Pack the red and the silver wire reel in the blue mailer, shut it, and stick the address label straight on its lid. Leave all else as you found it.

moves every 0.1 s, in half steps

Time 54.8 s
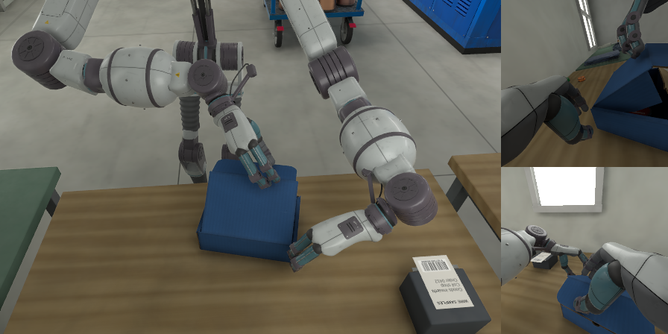C544 R511640391556581483501479402056t522520654i530596655m506596654e368603455 L529667352461591510581529552035t521469653i530415655m506414654e557620465

R501504497496500500500 L489504521
R502508499494500500500t499501500 L490504519
R500510500490500502500 L492504512
R500512500488500502500 L496502506
R499514498488500502500
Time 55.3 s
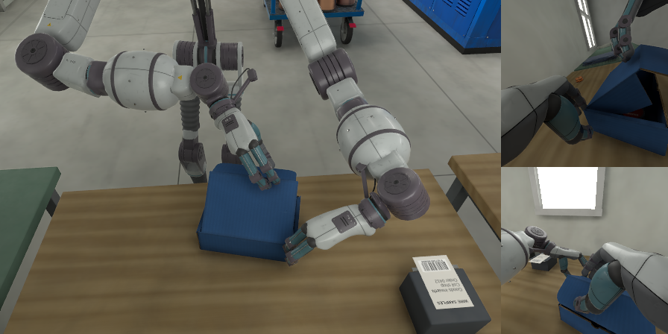C544 R511642391555581478501472404055t522520654i530596655m506596654e368606456 L527668355461591510581529552035t521469653i530414655m506414654e558624469

R501516497488500502500t499500499
R500514496488500502500 Li500501500
R500514494490500502500
R497514493492500501500e500508504
R498512490494500500500t499502500e500506504
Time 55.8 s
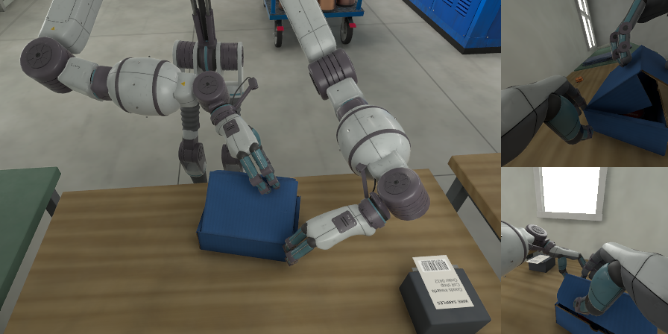C544 R510646390554579471502464407057t522519653i530596655m506596654e368609458 L527668355460591510580529552035t521469653i529414655m506414654e558624469

R498512488494500500500e501506504 Li501501499
R497510486e501504504
R497510486t498503500e503504501
R498508484t498503500e502502499 Li500502500
R498510484t498504500e504502499
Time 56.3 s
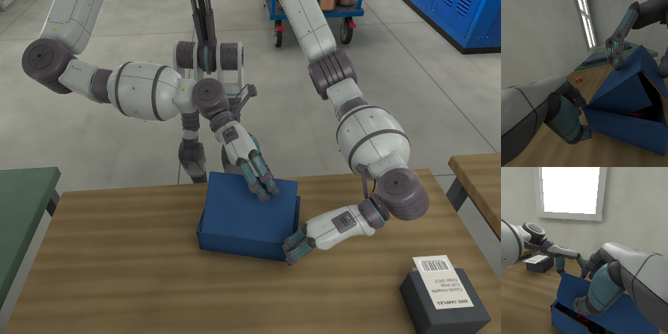C544 R510648386554579470502463407057t522519653i530596655m506596654e369610458 L527668355460591511580529552035t521469653i530414654m506414654e558624469

R498510484t498504500e503502501
R498512488497500499500t498504500e503504503 L500500500
R498516494496500500500t498504500
R498522501492502501500t498504500
R501524504490502502500
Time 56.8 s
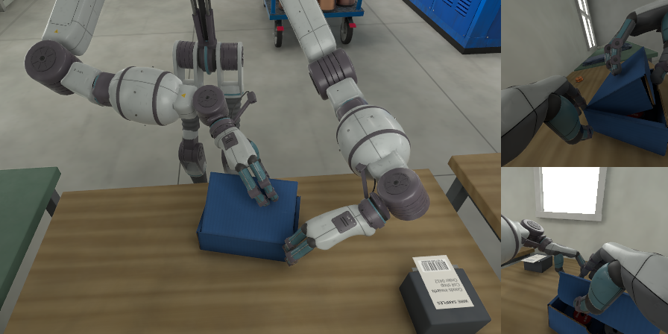C544 R510652385553578467502459409055t522520653i530596655m506596654e369611460 L527668355460591511580529552035t521469653i530415654m506414654e558624469

R502524506488500502500
R500520506488500502500
R500516506490500502500
R501514504492500501500
R501508502 Li501502500
